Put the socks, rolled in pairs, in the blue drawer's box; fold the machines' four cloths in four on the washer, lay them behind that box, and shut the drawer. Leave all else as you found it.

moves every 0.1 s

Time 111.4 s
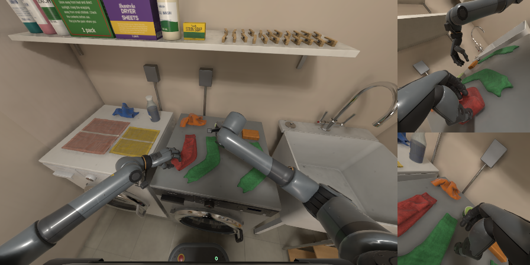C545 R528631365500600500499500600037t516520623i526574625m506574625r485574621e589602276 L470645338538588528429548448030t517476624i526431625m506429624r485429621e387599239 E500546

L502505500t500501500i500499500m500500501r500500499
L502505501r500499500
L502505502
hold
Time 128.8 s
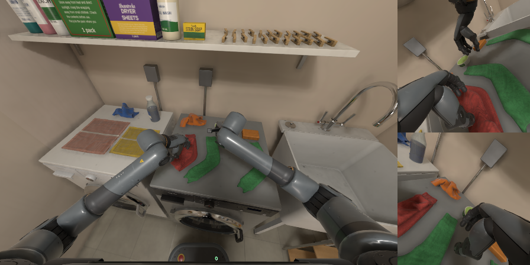C545 R528631365500600500499500600037t516520623i526574625m506574625r485574621e589602276 L478635347509599511440514421051t517487623i527420625m506419624r484419621e403609258 E500546

L491501490511503491500
L492501491511503492500
L495501495507502495500
L498501498
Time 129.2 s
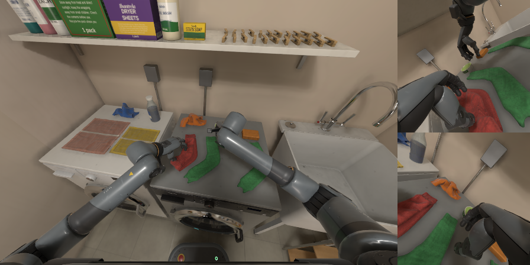C545 R528631365500600500499500600037t516520623i526574625m506574625r485574621e589602276 L475635345519595523440530426051t517487623i527420625m506419624r484419621e399610245 E500546

hold
hold
L499504497498501502500t500496500i500503500m500503500r500503500
L497508494496503504500i500502500m500501500r500504500
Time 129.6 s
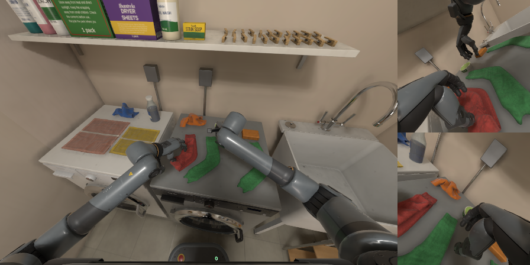C545 R528631365500600500499500600037t516520623i526574625m506574625r485574621e589602276 L475636344518596521438527426048t517486623i526421625m506420624r484420621e398609245 E500546

L497510493495504505500t501488499i500506500m500503500
L497511494495504505500t500499500i500501500m500500501
L497511494495504504500t501493499i500505499m500503499
L497510493495503504500t500504501i500499500m500502500
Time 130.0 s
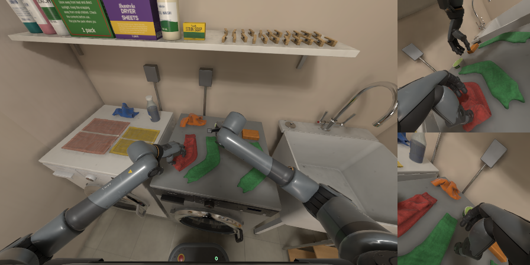C545 R528631365500600500499500600037t516520623i526574625m506574625r485574621e589602276 L473640341513598514433519428041t517480623i526424625m506421625r485423621e396607247 E500546

L497510494496503504500i500499500
L498510495496503503500
L498510496497502502500
L499509498498501502500
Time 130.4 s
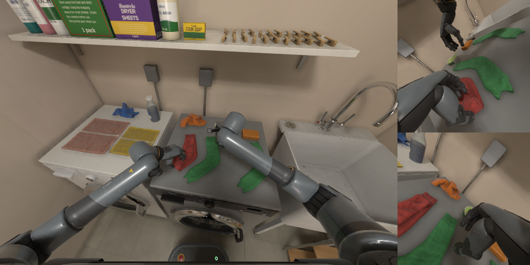C545 R528631365500600500499500600037t516520623i526574625m506574625r485574621e589602276 L472645338508599508429511430043t517483624i526423625m506423625r485423621e395605249 E500546

L500509499
L500508499
L500505499
hold
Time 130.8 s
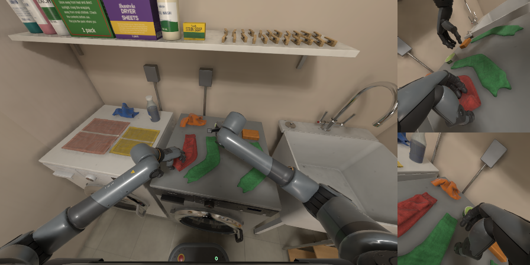C545 R528631365500600500499500600037t516520623i526574625m506574625r485574621e589602276 L472648338507600507429510430043t517483624i526423625m506423625r485423621e395606249 E500546

L500500500
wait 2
L500502500
L500505500
L500506500
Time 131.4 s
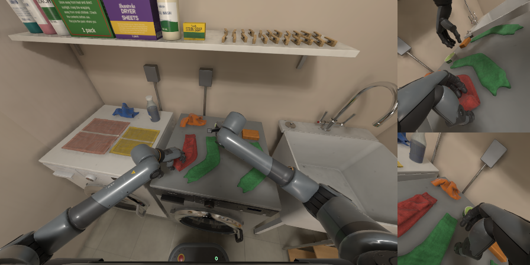C545 R528631365500600500499500600037t516520623i526574625m506574625r485574621e589602276 L472650338507600507429510430043t517483624i526423625m506423625r485423621e395606249 E500546

L500506500
L500506500
L500506500
hold
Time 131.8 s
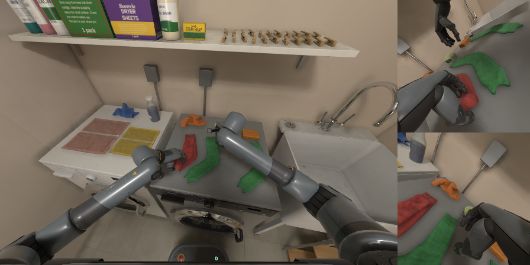C545 R528631365500600500499500600037t516520623i526574625m506574625r485574621e589602276 L472651339507599507429510430043t517483624i526423625m506423624r485423621e396607249 E500546

hold
Lt500500499
hold
Lt500498499i500502500m500502500r500503500
L500503500501500499500t500495500m500501500r501506500
L501503501t501489499i500505500m500503500
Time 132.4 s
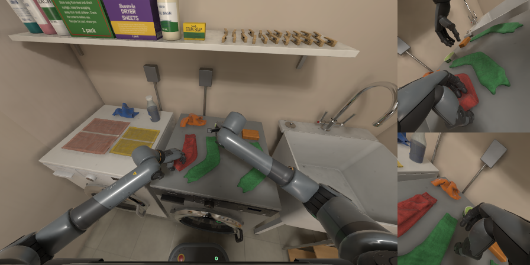C545 R528631365500600500499500600037t516520623i526574625m506574625r485574621e589602276 L472651339508599508429511430042t517483623i526424625m506424624r485425621e396607248 E500546

L501503502501500499500t501479496i499510498m500505499
L502503502t502477495i499512498m500507499r500502500
L502502501501500499500t502478493i499514497m500508498r500504500
L501501501501500499500t501484495i499511498m500508499r500505500
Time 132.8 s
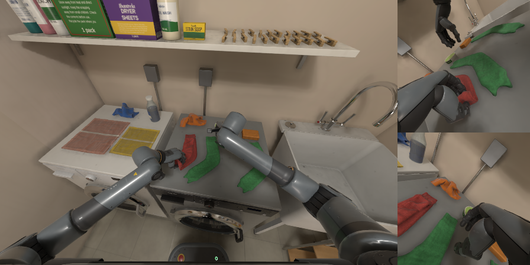C545 R528631365500600500499500600037t516520623i526574625m506574625r485574621e589602276 L473652339509599509429513431010t518460619i525436623m506431623r485430621e396607248 E500546

L501501501501500498500t501492498m500507499r500505500
L501501501501500498500t500496500m500505500r500505500
L501501501502500498500m500504500r500505500
L501501501502500498500t500497500m500504500r500504500
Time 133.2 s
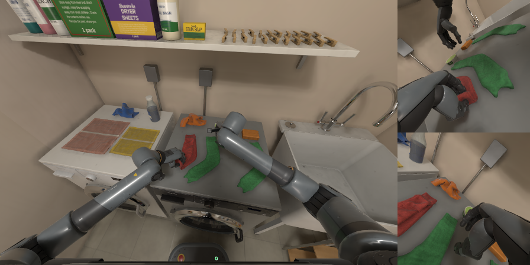C545 R528631365500600500499500600037t516520623i526574625m506574625r485574621e589602276 L474652340512599512430517431004t518457619i525438623m506436623r486436621e397608247 E500546

L501501501502500498500r500504500
L501501501502500498500t501494498i499507498m500504499
L501501502502500497500t501492497i499509498m500504499
L501502502503500497500t501488495i499511497m500505498
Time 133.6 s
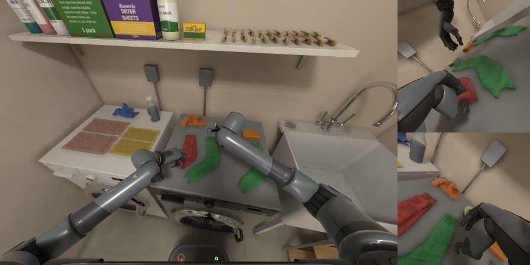C545 R528631365500600500499500600037t516520623i526574625m506574625r485574621e589602276 L474652341515598515430521432003t518457620i525438623m506438623r486440621e397608246 E500546

L501501501504500496500t502482492i499515495m500507498r500501500
L501501501504500496500t502481491i499515495m500508498r500502500
L501502501505500495500t503480490i499516494m500508497
L501501501506500494500t503479490i499518494m500509497r500502500
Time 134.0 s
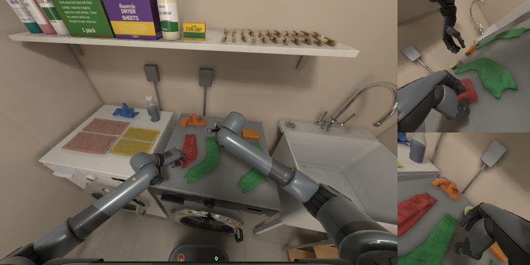C545 R528631365500600500499500600037t516520623i526574625m506574625r485574621e589602276 L475652341522595521432530433002t518457620i525438624m506439624r486441621e397609243 E500546

L501501500506500493500r500502500
L500501500507500493500m500509497
L500501500505500495500t503478489i498519492m500510496r500502500
Li498520492r500502500
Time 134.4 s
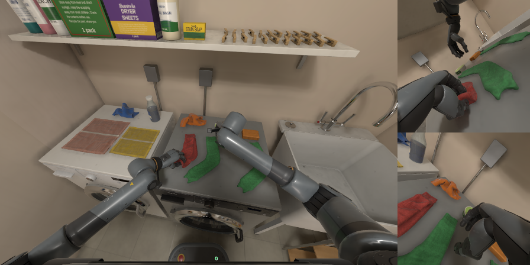C545 R528631365500600500499500600037t516520623i526574625m506574625r485574621e589602276 L475652342530591530435542437001t518456620i525438625m506439624r487443621e396609239 E500546

Lm500511496
Lt503477489
hold
Lr500501500
Li498521492
Lm500511495
Lt503476488r500501500
L500500501499500501500m500512495
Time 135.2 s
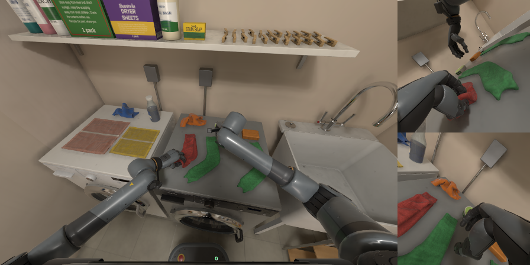C545 R528631365500600500499500600037t516520623i526574625m506574625r485574621e589602276 L475652342530590530435543437001t518456621i525438625m506439625r487445621e396609239 E500546

L502497502496500504500
L503493502493499507500r500501500
L503490503492499508500i498522491
L503489504491499509500t503475487r500501500
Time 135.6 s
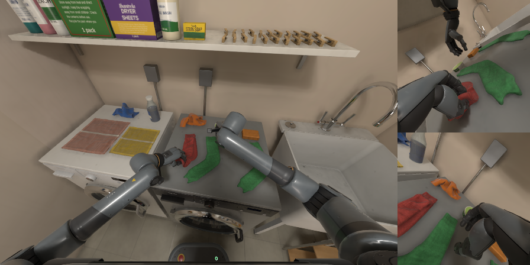C545 R528631365500600500499500600037t516520623i526574625m506574625r485574621e589602276 L476649342522595522433531433001t518457621i525439625m506440625r487446621e398609243 E500546

L504491505491499509500
L506491505491498509500
L506491506490497509500r500501500
L506491507490496509500
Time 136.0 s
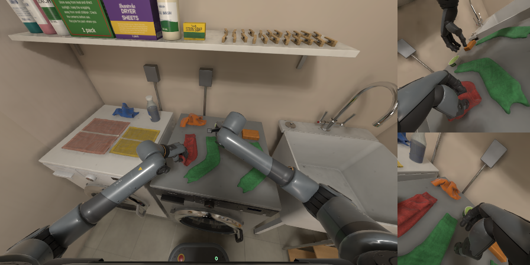C545 R528631365500600500499500600037t516520623i526574625m506574625r485574621e589602276 L478646344508599508432512427001t518457621i525439625m506440625r487446621e401609254 E500546

L506491507490496509500m500512495
L506492506491497508500
L503495504495499505500
hold
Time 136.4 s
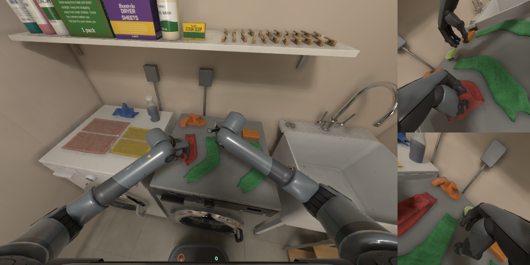C545 R527631365500600500499500600037t516520623i526574625m506574625r485574621e589602276 L479643346497600496435495424001t518457621i525439625m506440625r487447621e405607264 E500546

L500499499500500500500
hold
hold
L503500504497498502500
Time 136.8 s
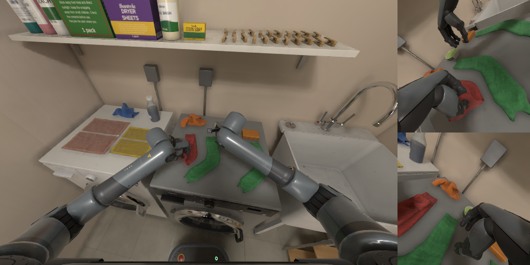C545 R528631365500600500499500600037t516520623i526574625m506574625r485574621e589602276 L479642346497600496435495424001t518457621i525439625m506440625r487447621e405608264 E500546

L504499508494496505500
L505499509493495506500
L505499509493494505500
L504499509493495505500
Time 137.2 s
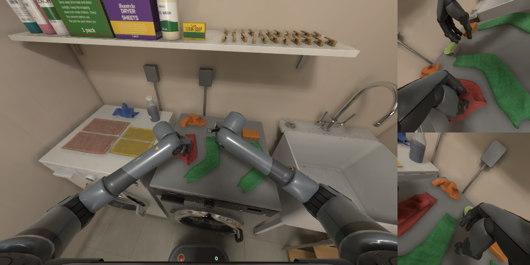C545 R528631365500600500499500600037t516520623i526574625m506574625r485574621e589602276 L481642349491599486442483420001t518457621i525439625m506440625r487447621e410606272 E500546

L504500508493495506500
L505501508492495506500
L505501509492495505500
L504501510492495505500
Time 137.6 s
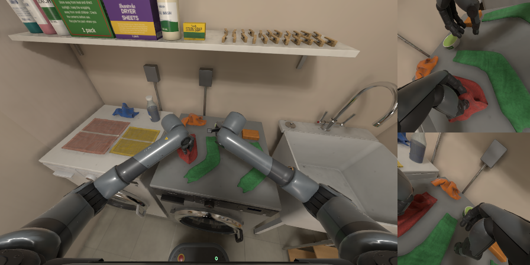C545 R528631365500600500499500600037t516520623i526574625m506574625r485574621e589602276 L483642353484595473450469419001t518457621i525439625m506440625r487447621e418604281 E500546

L504502509492495505500
L503503509492495505500
L503503508492495504500
L503503508492495504500
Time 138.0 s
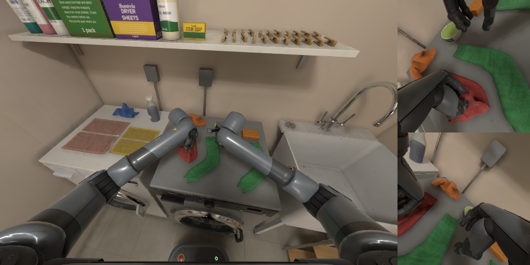C545 R528631365500600500499500600037t516520623i526574625m506574625r485574621e589602276 L484643356480590462458457420001t517458621i525440625m506441625r487447621e425600288 E500546

L503504507493495504500t504473486
L502504507493495504500
L502504506493495503500
L502504507494496503500
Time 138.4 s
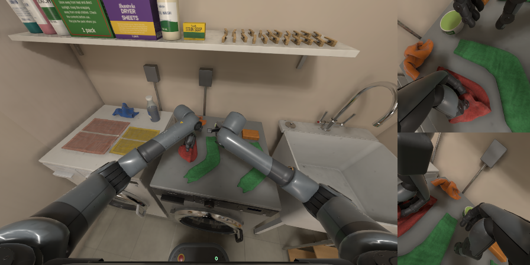C545 R528631365500600500499500600037t516520623i526574625m506574625r485574621e589602276 L485645358479584450467445423001t517458621i525440625m506441625r487447621e433596293 E500546

L501504506494496503500
L500504505495496502500
L501505504496496501500
L501504503496497501500
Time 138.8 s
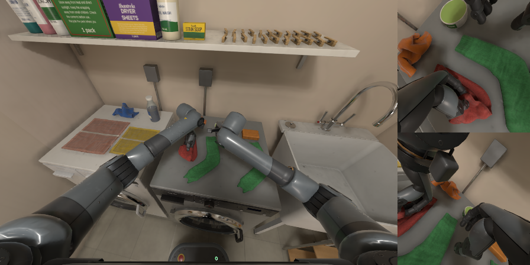C545 R528631365500600500499500600037t516520623i526574625m506574625r485574621e589602276 L486647361480578440474437427001t517458621i525440625m506441625r487447621e439593297 E500546

L500504502496497502500
hold
hold
hold
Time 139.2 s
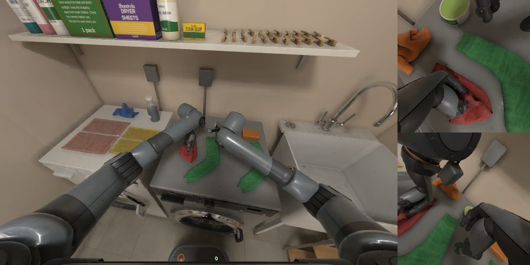C545 R527631365500600500499500600037t516520623i526574625m506574625r485574621e589602276 L486648361480575437477434428001t517458621i525440625m506441625r487447621e442592298 E500546

hold
hold
hold
L500499501t503482491i499515494m500508496r500498500
Lt501498499i500505498m500501498r499493500
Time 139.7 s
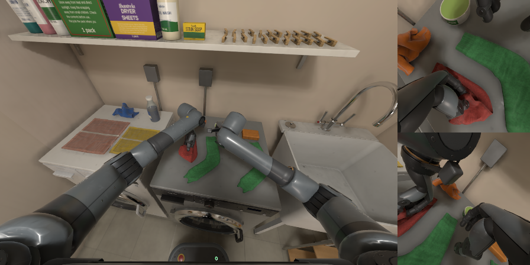C545 R528631365500600500499500600037t516520623i526574625m506574625r485574621e589602276 L486648361480575437478434428001t517458621i525440625m506441625r487447621e442591298 E500546

L501498501t500510502i500498500m500496500r499492499
L501498501t499512502i500496500r499492500
L500498502t499512502m500496500
L500499502m500498500
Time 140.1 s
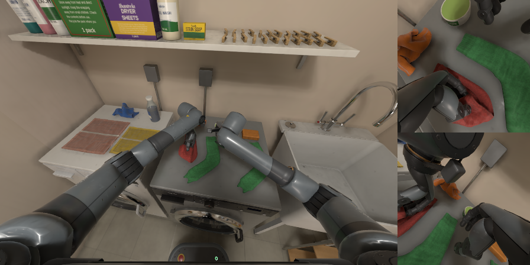C545 R528631365500600500499500600037t516520623i526574625m506574625r485574621e589602276 L486647362480575437478434428017t516470624i525437625m506436625r486437621e442591298 E500546

L501499502501500499500t500502500
L501498503503500499500t500499500m500501500
L501498505504499499500
L501499506505499499500
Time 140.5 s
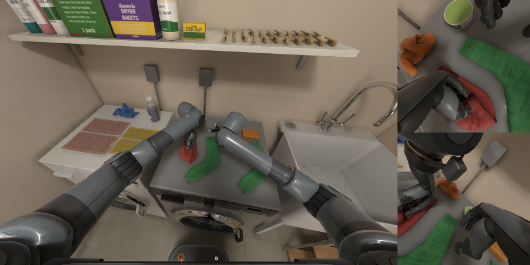C545 R528631365500600500499500600037t516520623i526574625m506574625r485574621e589602276 L486647364481578440477437426018t516471624i525436625m506437625r486437621e442591298 E500546

L501499507505499498500
L502499507505499498500
L502499507505499498500
L501498506506500498500
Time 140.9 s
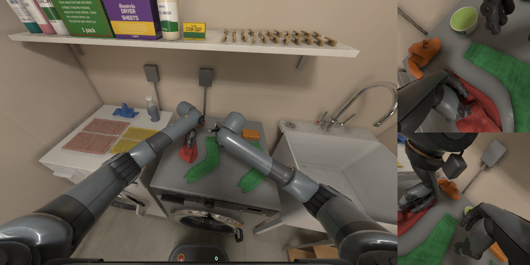C545 R528631365500600500499500600037t516520623i526574625m506574625r485574621e589602276 L487646367484583446476444421017t516470624i525436625m506437625r486437621e440592298 E500546

L501497505506500499500t500502500i500498500m500497500r500497500
L501495505506500499500t500507500i501493500m500492500r499492500
L501493504506500498500
L501492503506499498500
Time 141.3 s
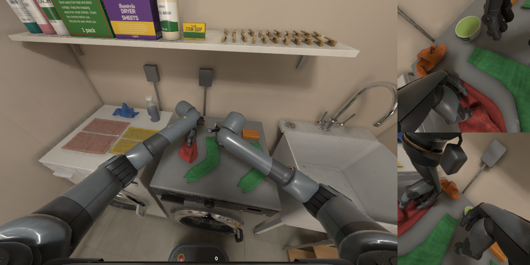C545 R528631365500600500499500600037t516520623i526574625m506574625r485574621e589602276 L488644370487588455475453415029t516476624i526430625m506430625r485430621e437593296 E500546

L500492503506500498500
L500491503506500498500
L501491502505500498500
L501495501503500499500
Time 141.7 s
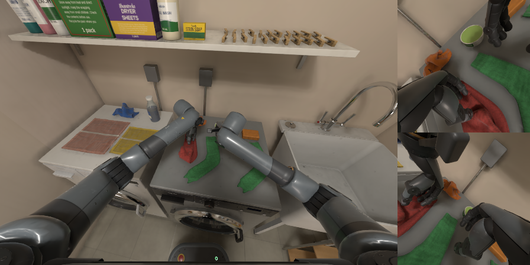C545 R528631365500600500499500600037t516520623i526574625m506574625r485574621e589602276 L488640371489592462474461412031t516477624i526429625m506429625r485429621e434595295 E500546

hold
hold
L499499497502500499500t500502500i500498500m500498500r500498500
L498497494505501499500t500508500i501492500m500492500r499492500
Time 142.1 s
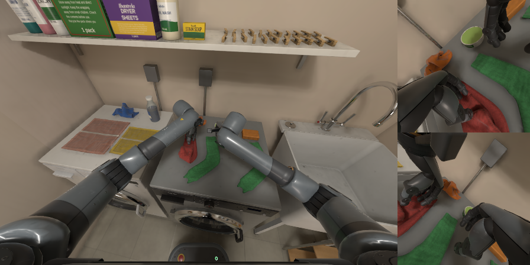C545 R527631365500600499499501600037t516520623i526574625m506574625r485574621e589602276 L488640370490593465474463411033t516478624i526428625m506428625r485428621e433595294 E500546

L497496492505501499500t500513500i501487500m500487500r499488500
L498497492505501498500t500517500i502484500m500483500r499486500
L498497493505501498500t500518500i502483500m500482500r498483500e486505492
L498497493504501498500t500519500i501486500m500482500r498482500
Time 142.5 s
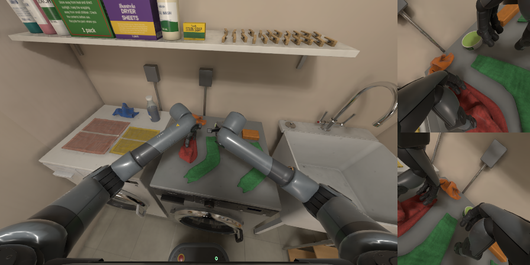C545 R528631365500600500499500600037t516520623i526574625m506574625r485574621e589602276 L487639368492596473471471409072t516497624i528409625m506408625r484410621e427599290 E500546

L498497492504501499500t501518498i501486500m500483500r499484500
L498497492505501499500
L497498492505501498500i501494499r499493500
L497498493505501498500i500497499
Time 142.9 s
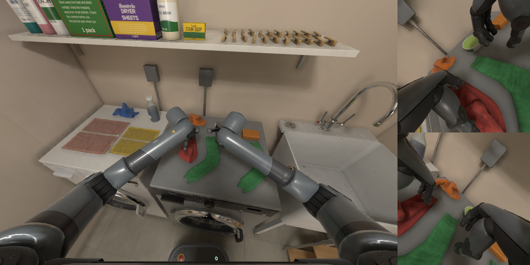C545 R528631365500600500499500600037t516520623i526574625m506574625r485574621e589602276 L486638365493598479470478407096t517511622i529397625m506394625r482396621e422601286 E500546

L497499493505501499500t500501500
L497501493504501499500
L497503493504501498500
L497503493504501498500
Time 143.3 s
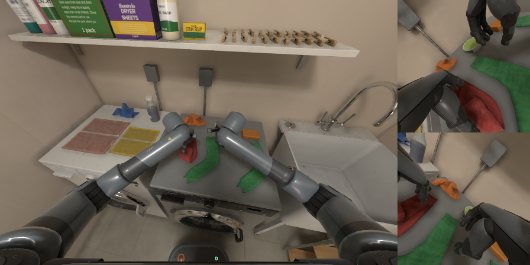C545 R528631365500600500499500600037t516520623i526574625m506574625r485574621e589602276 L485638362496599487467486406096t517512622i529396624m506394625r482394621e418604281 E500546

L497503493504501498500
L497503493505501498500
L496503493505500499500
L496503493504500499500
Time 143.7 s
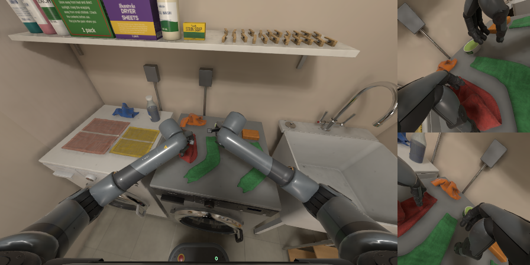C545 R528631365500600500499500600037t516520623i526574625m506574625r485574621e589602276 L483639359498600494466494406096t517512622i529396624m506394625r482394621e414606276 E500546

L497503493504501498500
L497503493505501498500
L496503493505501498500
L496503493504501498500
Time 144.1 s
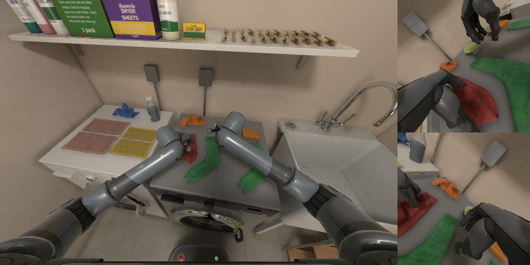C545 R528631365500600500499500600037t516520623i526574625m506574625r485574621e589602276 L482641356501600501465501406096t517512622i529396624m506394625r482394621e411608270 E500546

L497503494504501499500
L498505494503500499500
L498506496502500499500
L499507498
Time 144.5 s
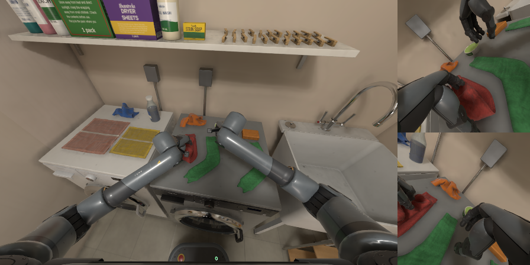C545 R528631365500600500499500600037t516520623i526574625m506574625r485574621e589602276 L481643354502600506464506407096t517512622i529396624m506394625r482394621e409610265 E500546

L500508499501500500500
L500509500
L500508500
L500508500
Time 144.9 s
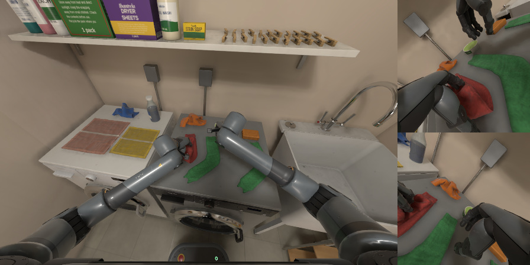C545 R528631365500600500499500600037t516520623i526574625m506574625r485574621e589602276 L481647354502600506464506407096t517512622i529396624m506394625r482394621e409610264 E500546

L500508500
L500507500
L500507499
L500506499
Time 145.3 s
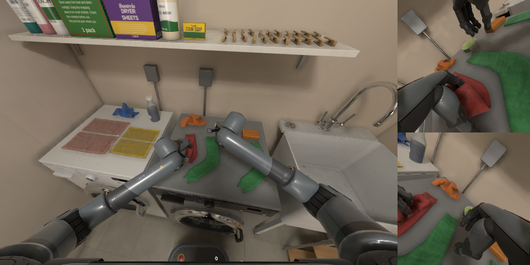C545 R528631365500600500499500600037t516520623i526574625m506574625r485574621e589602276 L481650354502600506464506407096t517512622i529396624m506394625r482394621e409611263 E500546

L500504500
hold
hold
hold
L499500498t500499500i500501500r500504500
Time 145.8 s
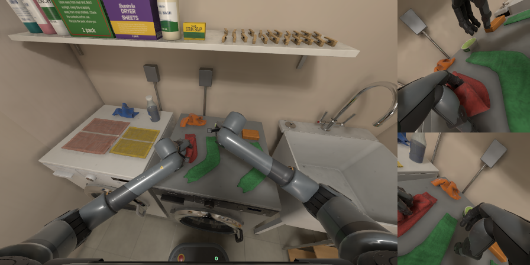C545 R528631365500600500499500600037t516520623i526574625m506574625r485574621e589602276 L481651354502600506464507407096t517512622i529396624m506394625r482394621e410611263 E500546

L498500496t500493502i500504501m500502500r501506500
L498499495t500496501i500502500m500504499r500503500
L498499495t500496501i500499499m500502500
L498500495501500499500t500498501m500499500r500502500
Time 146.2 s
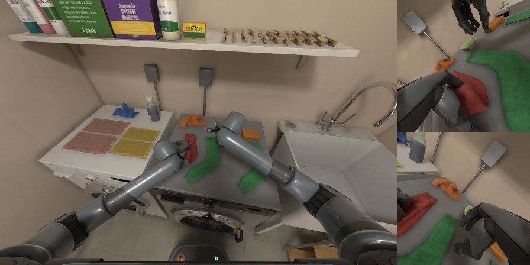C545 R528631365500600500499500600037t516520623i526574625m506574625r485574621e589602276 L480651352502600506464507407091t517508623i528403626m506397624r482398621e409611261 E500546

L499500496t500493501i500498499m500500501r500505500
L499500496t499497500i500497499m500503500r500501500
L498500495t499497500i500499499m500504500r500504500
L498500495i500498498m500504499
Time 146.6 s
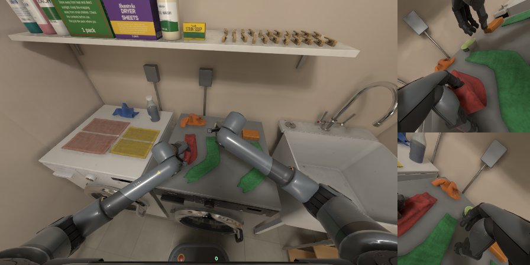C545 R528631365500600500499500600037t516520623i526574625m506574625r485574621e589602276 L479651350503600507465508407085t517503624i528405627m506399625r483401622e407612259 E500546

L498500495t500497500m500505500
L498500495m500505500r500503500
L498500496501500500500t500497500i500501499m500506500r500504500
L499500496t500498500i500504500m500505500
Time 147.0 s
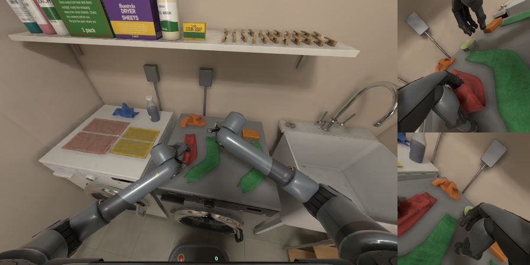C545 R528631365500600500499500600037t516520623i526574625m506574625r485574621e589602276 L478651348503600508465508407078t517500624i528404625m506405624r483407621e406612257 E500546

L499500495t500497500i500505500m500505500r500504500
L498500495t500497500i500505500m500504500
L498500496t500498500i500502500m500501500r500505500
Lt500489500i500506501m500504500r500505500
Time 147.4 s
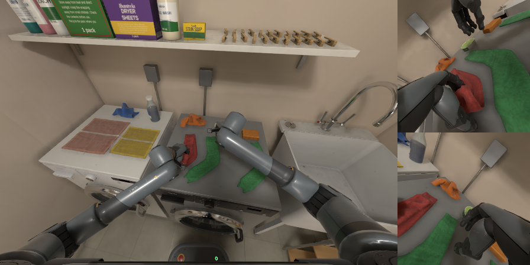C545 R528631365500600500499500600037t516520623i526574625m506574625r485574621e589602276 L478651347503600508465509407071t517497624i528409625m506409624r484411621e405612255 E500546

L500500499t500501500i500501500m500501500r500501500
Lt500493500i500505500m500503500r500504500
Lt500504499i500499499m500499500r500498500
L500499500501500500500t500505499i500497500m500497500r500496500
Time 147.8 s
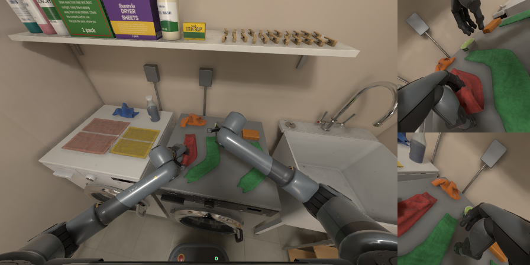C545 R528631365500600500499500600037t516520623i526574625m506574625r485574621e589602276 L478651346503600508465509407064t517493624i527412625m506411624r484413621e405612255 E500546

L500498499505501498500m500497500
L500497498508501496500t500504500
L499496498509501496500
L499496499510501496500
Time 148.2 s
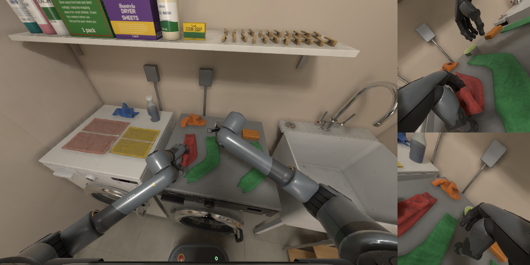C545 R528631365500600500499500600037t516520623i526574625m506574625r485574621e589602276 L478649346507598518464519409073t517498623i528409625m506409624r483409621e404613249 E500546

L500497499510500496500e498503483
L500497498510501496500t500497500i500502500m500503500r500502500
L499498497508502497500t500495500i500504500m500505500r500504500
L499499496507502497500t500495500m500505500
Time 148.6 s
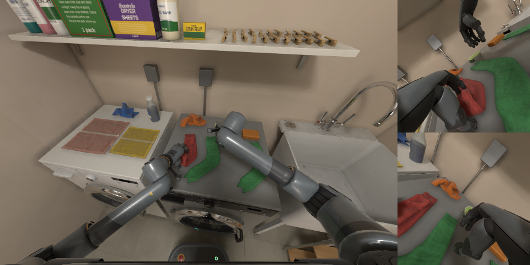C545 R528631365500600500499500600037t516520623i526574625m506574625r485574621e589602276 L478648346514594532464535414067t517495624i527411625m506412624r484411621e403614242 E500546

L499500496506502497500t500495500i500504500m500505500r500504500
L498500496506502497500t500495500i500504500m500504500r500504500
L498500496506502498500i500504500r500504500
L499500495504503498500t500496500i500502500r501506500
